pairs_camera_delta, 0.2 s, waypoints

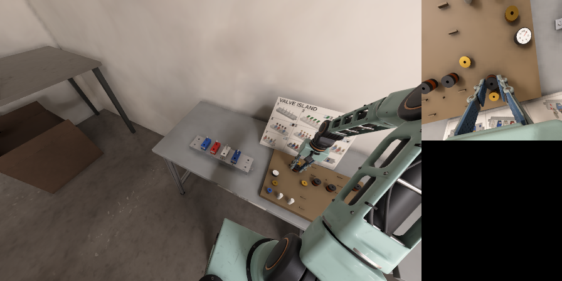R 461 141 747, 0 64 77, -88 -37 31, 29. Base. Head 24 50. Camera 695, 0 -64 -77

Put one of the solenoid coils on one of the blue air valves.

position x=-2 y=-21 z=-24 rotation rx=+0.1 ry=+0.0 rz=+0.0 grip=-9 | base forward=+0 left=+0 turn_left=+0.0
